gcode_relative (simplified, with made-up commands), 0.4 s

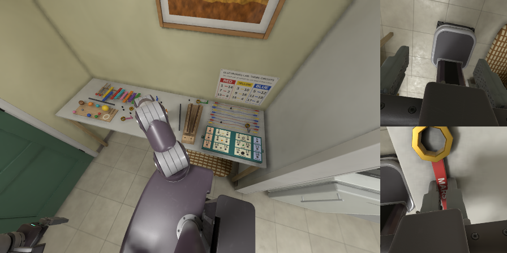R 339 -477 12, 0 0 -100, 6 -100 0, 13. L 423 159 312, 0 0 -100, 0 -100 0, 94. Base. Head -75 58. Camera -40 -68 923, 14 -51 -85, -97 -26 0

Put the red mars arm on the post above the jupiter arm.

T1 G91 G1 X-2.4 Y2.2 Z52.6 A0.1 B-0.4 C2.0 S0.0
T2 G91 G1 X0.2 Y-0.3 Z-0.1
